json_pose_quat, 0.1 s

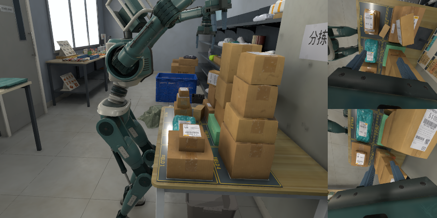R 488 -181 1336, 18 4 -98, 87 46 18, 44. L 477 180 1231, -1 -1 -100, 100 -7 -1, 86. Base. Camera 281 -1242 1307, -4 94 -34, 100 5 3
{"right": {"position": [0.488, -0.181, 1.336], "rotation": [0.066, 0.515, 0.852, 0.064], "gripper": 0.044}, "left": {"position": [0.477, 0.180, 1.231], "rotation": [0.000, -0.733, -0.680, 0.009], "gripper": 0.086}, "base": [0.000, 0.000, 0.000]}

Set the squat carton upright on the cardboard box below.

{"left": {"position": [0.515, 0.202, 1.202], "rotation": [0.000, -0.678, -0.735, 0.004]}}
